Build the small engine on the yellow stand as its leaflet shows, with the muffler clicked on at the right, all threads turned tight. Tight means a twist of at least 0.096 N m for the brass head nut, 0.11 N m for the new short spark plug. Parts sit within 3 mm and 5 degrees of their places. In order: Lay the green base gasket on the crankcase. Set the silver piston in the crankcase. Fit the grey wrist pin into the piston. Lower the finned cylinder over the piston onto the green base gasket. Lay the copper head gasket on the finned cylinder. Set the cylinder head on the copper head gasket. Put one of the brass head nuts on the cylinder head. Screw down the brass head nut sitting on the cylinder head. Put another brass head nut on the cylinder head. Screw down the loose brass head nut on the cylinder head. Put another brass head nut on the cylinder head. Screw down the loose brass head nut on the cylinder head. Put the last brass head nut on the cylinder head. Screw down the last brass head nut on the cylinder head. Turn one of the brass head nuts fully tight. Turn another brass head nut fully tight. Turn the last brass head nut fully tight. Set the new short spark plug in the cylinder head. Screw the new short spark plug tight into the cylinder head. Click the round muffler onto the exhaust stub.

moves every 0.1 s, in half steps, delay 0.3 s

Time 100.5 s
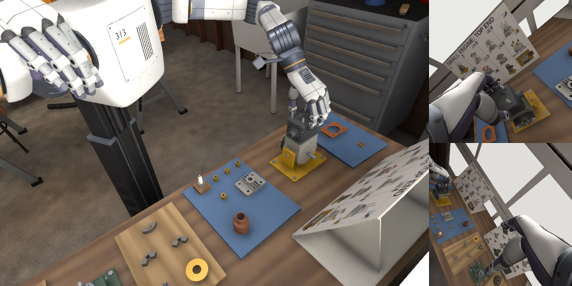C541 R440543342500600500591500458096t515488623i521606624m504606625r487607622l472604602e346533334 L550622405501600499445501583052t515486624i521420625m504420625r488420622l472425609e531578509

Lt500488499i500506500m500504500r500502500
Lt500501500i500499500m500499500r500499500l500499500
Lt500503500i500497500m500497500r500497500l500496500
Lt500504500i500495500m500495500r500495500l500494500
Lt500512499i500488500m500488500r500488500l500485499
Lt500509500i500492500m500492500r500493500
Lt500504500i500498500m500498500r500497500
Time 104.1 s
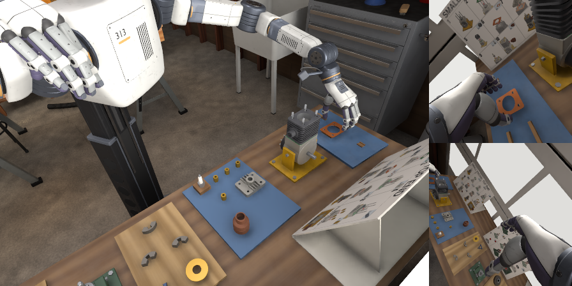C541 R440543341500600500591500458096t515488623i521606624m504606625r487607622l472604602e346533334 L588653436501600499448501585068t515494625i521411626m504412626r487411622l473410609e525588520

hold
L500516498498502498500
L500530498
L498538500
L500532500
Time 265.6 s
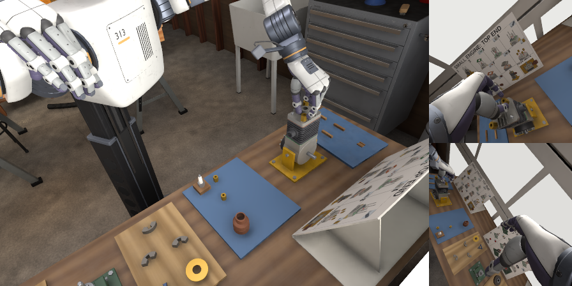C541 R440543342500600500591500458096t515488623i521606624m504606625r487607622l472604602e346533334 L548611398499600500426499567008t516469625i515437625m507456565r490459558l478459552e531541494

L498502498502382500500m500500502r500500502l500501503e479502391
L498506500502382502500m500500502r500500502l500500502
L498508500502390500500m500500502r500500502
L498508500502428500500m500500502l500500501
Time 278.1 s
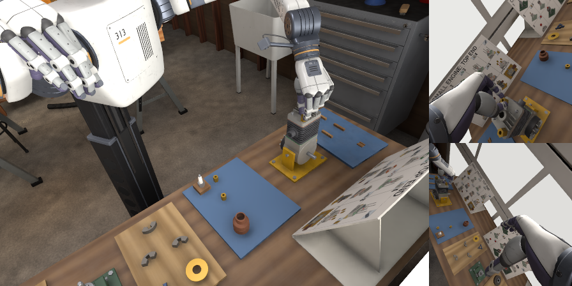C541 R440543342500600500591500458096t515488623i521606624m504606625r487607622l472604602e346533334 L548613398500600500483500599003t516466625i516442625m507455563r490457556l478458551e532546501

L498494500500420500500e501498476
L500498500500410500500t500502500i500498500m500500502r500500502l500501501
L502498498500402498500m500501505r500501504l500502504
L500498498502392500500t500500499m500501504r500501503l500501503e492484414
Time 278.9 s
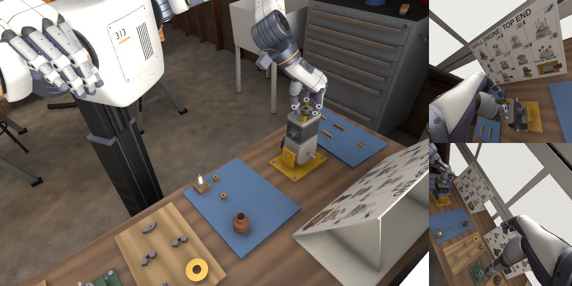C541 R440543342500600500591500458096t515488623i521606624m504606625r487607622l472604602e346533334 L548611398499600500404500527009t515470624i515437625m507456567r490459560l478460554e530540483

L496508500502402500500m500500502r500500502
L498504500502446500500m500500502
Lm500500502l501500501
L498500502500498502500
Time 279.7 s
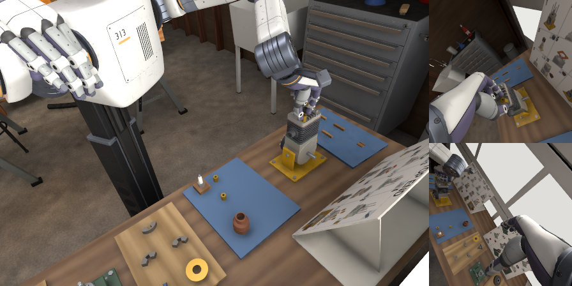C541 R440543342500600500591500458096t515488623i521606624m504606625r487607622l472604602e346533334 L548612398500600500423500437009t515470624i516437625m506457574r490460566l479460559e526544462

Lt500496500i501505500l500501500
L500502502500504500500t500496500i500500499
L500500500500506500500
L500500500500514500500t501496499i501508498
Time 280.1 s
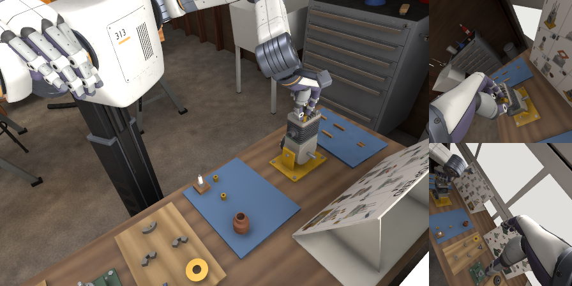C541 R440543341500600500591500458096t515488623i521606624m504606625r487607622l472604602e346533334 L548613398500600500422500437004t515467624i515439626m506457574r490460566l479460559e526544462

L500500500500544500500t501486495i503519494m500500497r500500498l500499498
L500500502500578500500t503477490i505528489r500500497l501500497e516480558
L500500502500594500500t503475489i506529487m500500497l501500497
L500500500500598500500t502474489m500500497r500500497l501500498e518486582
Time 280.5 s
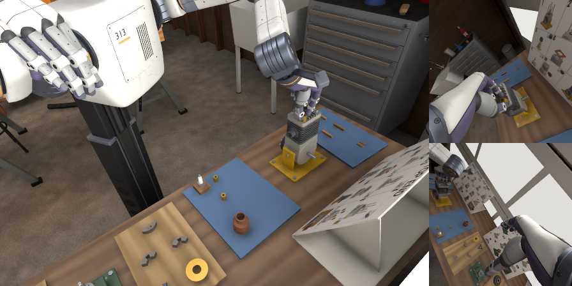C541 R440543341500600500591500458096t515488623i521606624m504606625r487607622l472604602e346533334 L548613398500600500417500444002t515465624i516440625m506457574r490460566l479461559e527544465

L500500500500598500500i505527487m500500497r500500497l500500498
L500500504500594500500m500500497l500500498e512498584
L500500506498574500500t500475488i505524488m500500497r500500497l500500498
L502500506498552500500
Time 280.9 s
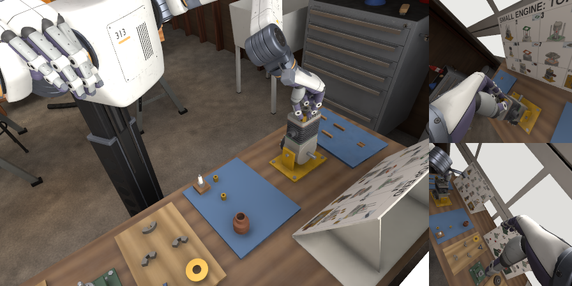C541 R440543341500600500591500458096t515488623i521606624m504606625r487607622l472604602e346533334 L548613397500600501401500515000t517464624i516444625m506456569r491460561l479461555e530541481

L504500506500538500500t499476489m500500497r500499497l500499498
L504500506500534500500
L504500506500534502500
L506500506500532502500t497477490m500499498r499499499l500499499
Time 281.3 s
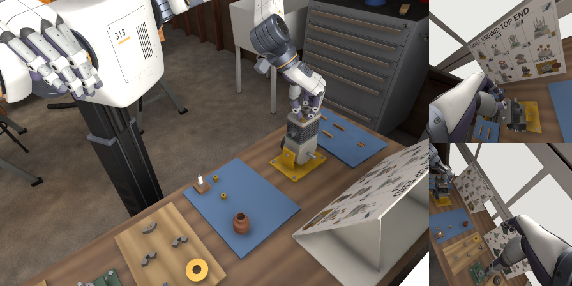C541 R440543341500600500591500458096t515488623i521606624m504606625r487607622l472604602e346533334 L547613397500600500415500552000t519462623i516444625m507456567r491460559l479461553e531542492

L506500506500532500500e500500518
L506500504500534500500
L506500504500534500500t496478490i505525488r500499499l500499499
L508500504500532500500
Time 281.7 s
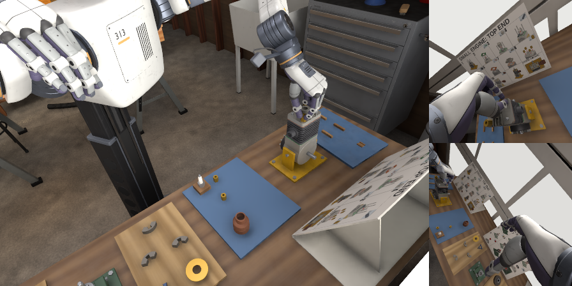C541 R440543341500600500591500458096t515488623i521606624m504606625r487607622l472604602e346533334 L547613397500600500430500572000t519462623i516444625m507456564r490459557l479459552e532543496

L510500506500520500500t496478490i505525488r500498499
L512504508t499481491
hold
Lt496499500i500502499m500501510r500503510l501503508
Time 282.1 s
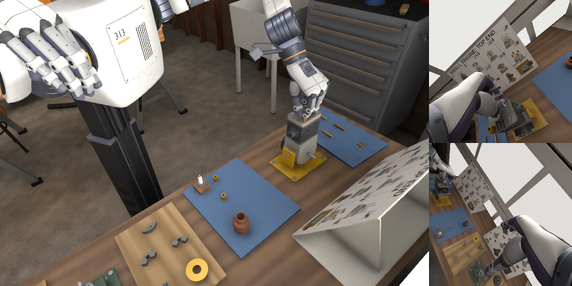C541 R439543341500600500591500458096t515488623i521606624m504606625r487607622l472604602e346533334 L547612397500600500450500587000t519458622i517449624m507455563r490457556l478458551e532544499

Lt497494498i501507497m500501506r500502506l501502505
L512504508502492500500t496498500i500503499r500501503
L512504508502486500500t496506501i499495500m500500502r500500502l500500502
L510502506502482502500t495511502i498489502r500500502l500501503
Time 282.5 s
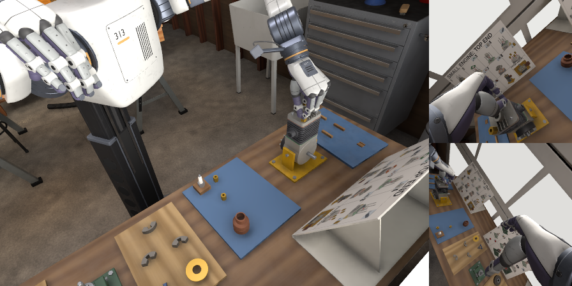C541 R439543341500600500591500458096t515488623i521606624m504606625r487607622l472604602e346533334 L547612397500600499451501587000t519458622i517448624m507456570r490459562l479461556e532544499

L510500504502484502500t495511502i498488502r500500502
L506500502500490500500t496509501i498489501m500500502r500500502l500500502
Lt499505500i500496500m499500502
L500498500500498500500t500501500i500499500
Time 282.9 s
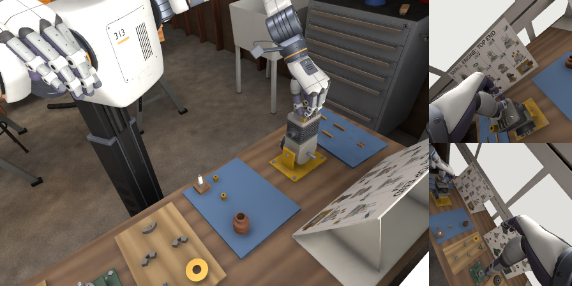C541 R440543341500600500591500458096t515488623i521606624m504606625r487607622l472604602e346533334 L548612398500600500444500583002t516466624i516441625m507456572r490459564l479461558e532543499

Lt501499500i500501500m500500501r500501501
L500500500
L498498500t501501500i500498500
L480484497500494500500t500502500i500498500
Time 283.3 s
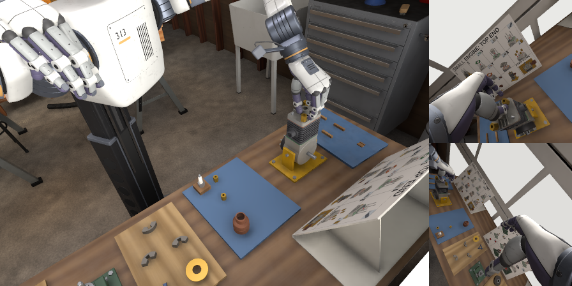C541 R440543341500600500591500458096t515488623i521606624m504606625r487607622l472604602e346533334 L548611398500600500441500581011t514472624i515435625m506456574r490459566l478461560e532543499

L458470495500490500500e492468490
L424472490500482500500
L400484489502476500500
L388496487502474500500
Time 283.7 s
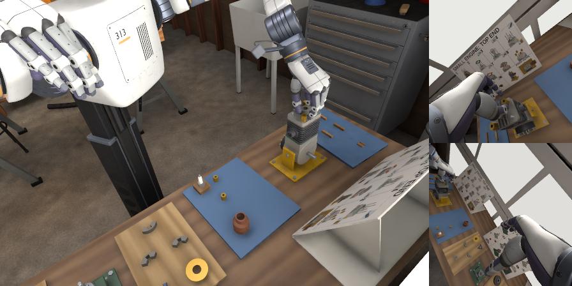C541 R440543342500600500591500458096t515488623i521606624m504606625r487607622l472604602e346533334 L544608397500600500438500579012t515473624i515434625m507456574r490460566l478461560e531540498

L390498485500474500500
L388506487500474500500e486480424
L388512487500474500500e482482412
L396530489500474502500e480498405
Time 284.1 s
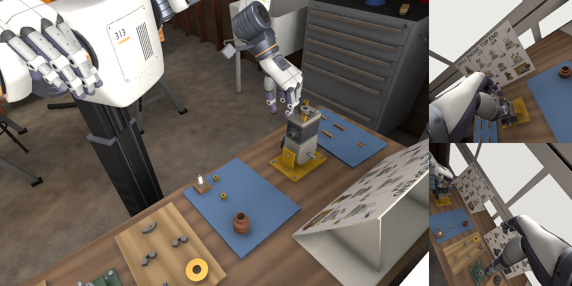C541 R440543341500600500591500458096t515488623i521606624m504606625r487607622l472604602e346533334 L523606395500600500426500567013t515473624i515434625m507456574r490460566l478461560e529535488

L406552490500476502500e481518403
L424578492502482502500e482538410
L442592492500486500500
L456600495500488500500
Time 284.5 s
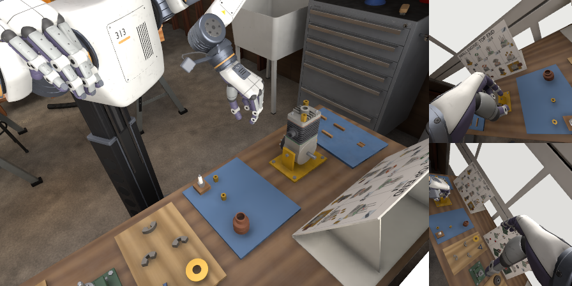C541 R440543342500600500591500458096t515488623i521606624m504606625r487607622l472604602e346533334 L504610393500600500416500554013t515473624i515434625m507456574r490460566l478461560e526535470

L460606497500490500500
L462606495500492500500e491608454
Re500500500 L464602495500492500500e495636474
L470584497500492500500e494624490
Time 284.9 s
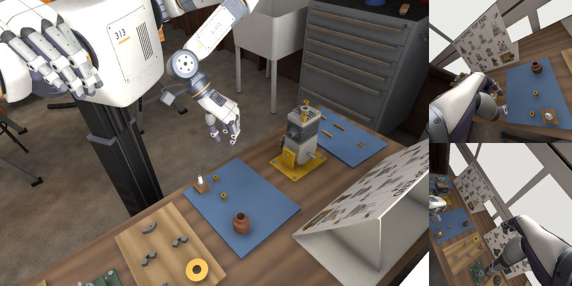C541 R440543341500600500591500458096t515488623i521606624m504606625r487607622l472604602e346533334 L491632391500600500410500544013t515473624i515434625m507456574r490460566l478461560e523548454

L478564499500494500500e490598498
L488534500e492554500
hold
hold
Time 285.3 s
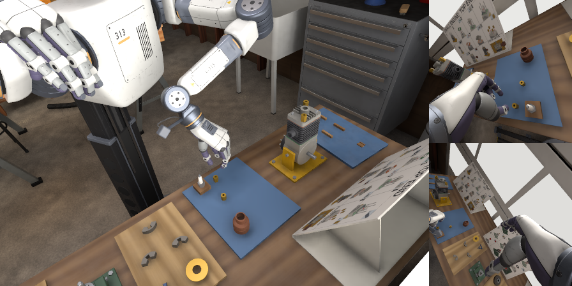C541 R440543341500600500591500458096t515488623i521606624m504606625r487607622l472604602e346533334 L485649390500600500408500540013t515473624i515434625m507456574r490460566l478461560e521572451

hold
hold
hold
hold
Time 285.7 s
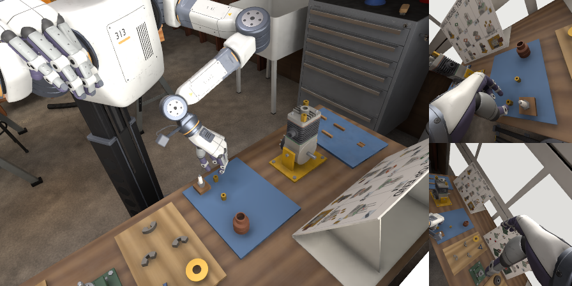C541 R440543341500600500591500458096t515488623i521606624m504606625r487607622l472604602e346533334 L484651390500600500408500540013t515473624i515434625m507456574r490460566l478461560e521575451

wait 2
L502516500500498500500t500496499i500503499e500526508
L502532500t501492498i501507498m500500498r500499498l501500498e498548514
L500538502t500497500i500501500m499500500r500499500l501500500e495562520
L500532502t500496499i500503499m500500499r500500499l500500499e493558520
L500520502t501493498i501506498m500500497r500500497l500500498
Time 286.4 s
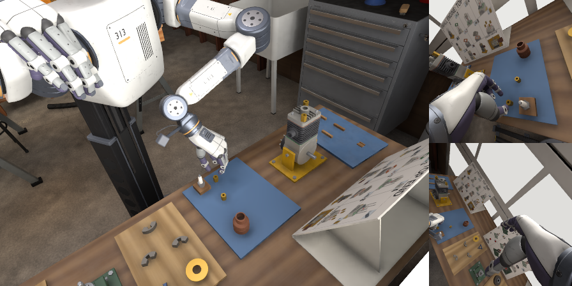C541 R440543341500600500591500458096t515488623i521606624m504606625r487607622l472604602e346533334 L484654390500600500408500539008t515469624i516437624m507456574r490460566l479461559e521580452

L500508500t500503501i499498501m500500501r500500501l500500501
Lt500506502i499495502r500500502
Lt500507502i499495502
Lt500503500
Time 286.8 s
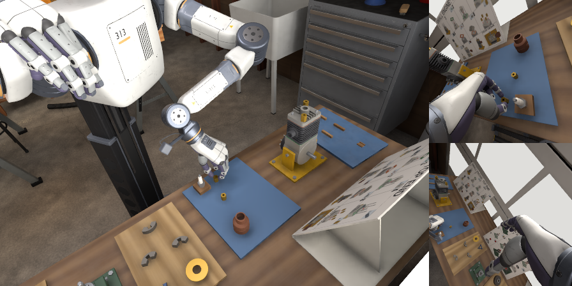C541 R440543342500600500591500458096t515488623i521606624m504606625r487607622l472604602e346533334 L484659391500600500408500539003t516466623i516439624m506456572r490460564l479461558e520587455

Li500501500
Lt500493500i501507500
Lt500494500
Li501507500
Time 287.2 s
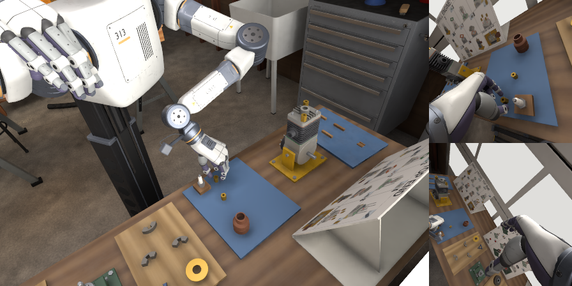C541 R440543341500600500591500458096t515488623i521606624m504606625r487607622l472604602e346533334 L485659391500600500408500539011t515472624i515434626m506457574r490460566l479461560e520587455

Lt500495500i501507500
Lt500496499i500505498
Lt501492497i501508496m500500498r500500498l500500498
Lt501487495i502512495m500500497r500500497
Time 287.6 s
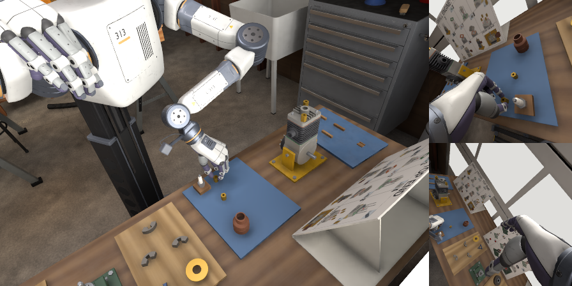C541 R440543341500600500591500458096t515488623i521606624m504606625r487607622l472604602e346533334 L484659391500600500408500539003t515467625i516441627m506456574r490460566l479461560e520587455

Li502511496m500500497l501500497
Lm500500497r500500497
Lt501489497m500500497r500500497l501499497
Lm500500497r500500497
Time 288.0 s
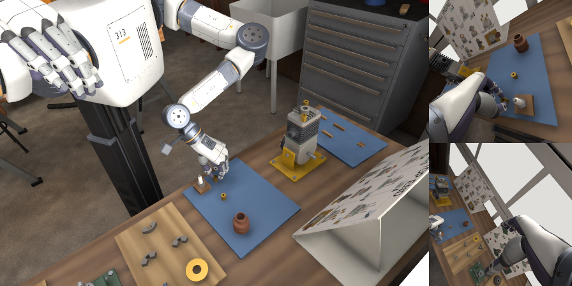C541 R440543341500600500591500458096t515488623i521606624m504606625r487607622l472604602e346533334 L484659391500600500408500539002t515466624i516442626m506456571r490460563l479461557e520587455

hold
Lm500500497r500500497l500500498
L502486500
L506460502m500500497r500499497l500500498
L518434504500502500500
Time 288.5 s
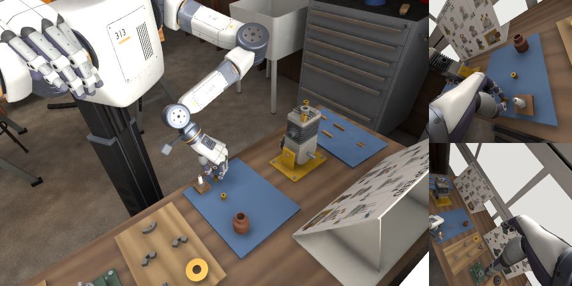C541 R440543341500600500591500458096t515488623i521606624m504606625r487607622l472604602e346533334 L484659391500600500408500539002t515466624i516442626m506456568r490460560l479460554e520587455

L536420509500506500500m500500497l500499499e531442531
L550412513500510500500m500499498r499499499l500499499e537432545
L556414515500510500500e537432555
L558414516500510500500e531434557
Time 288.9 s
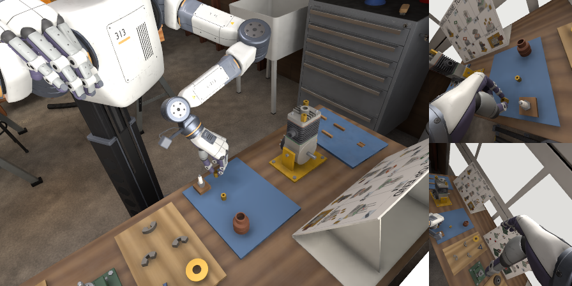C541 R440543341500600500591500458096t515488623i521606624m504606625r487607622l472604602e346533334 L487649391500600500408500540002t515466624i516442626m506456565r491459557l479460552e524580458

L556414513500510500500r500499499l500499499e528434563
L558414514500510500500e522438563
L562418516500512500500e518440571
L568426518500512500500
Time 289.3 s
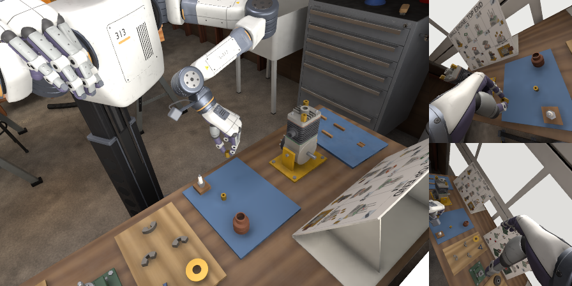C541 R440543342500600500591500458096t515488623i521606624m504606625r487607622l472604602e346533334 L498632394500600500411500546002t515466624i516442626m506455563r490458556l478459551e530566470

L575434520500514500500
L585448522500514500500
L591462524500516500500
L595476525500518500500
